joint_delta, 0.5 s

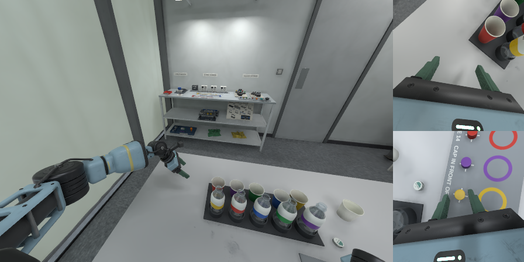R joints 62 66 -73 117 -149 95 125, 399 -440 58, 19 -54 -82, -94 -35 1, 44. L joints 90 38 -82 65 -78 50 -44, 656 214 116, 30 -51 -81, -87 -50 0, 86. Torso joints 455. Base. Camera 172 23 646, 84 22 -49, 25 -97 0

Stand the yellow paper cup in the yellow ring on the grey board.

R500500500499500498499500 L499499500498500500499500 B502498481
